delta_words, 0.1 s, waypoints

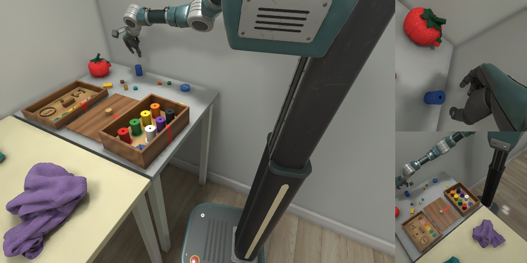R -306 428 1062, 20 96 20, -73 1 69, 29, tips 15 16 124, 15 78 126, 6 43 74, -10 40 66, -21 39 60. Base. Camera 550, 2 67 74, 100 -3 0

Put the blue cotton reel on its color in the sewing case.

R down 18 open 1t500499500i500500500m500500500r500500499l500500500 B500500500
